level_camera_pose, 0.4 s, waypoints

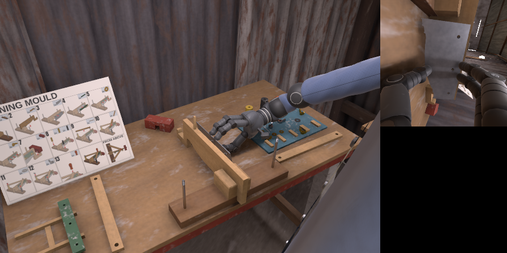R 82 703 868, -86 21 -47, -16 -98 -15, 60, tips 0 -39 177, 15 44 178, -15 43 178. Base. Camera 1593, -2 59 81, 100 3 0
R520676467414521453484402485060t500500500i500500500m500500500 B500500500

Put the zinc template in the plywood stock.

R519676466414521453484402485046t500508499i500494499m500494499
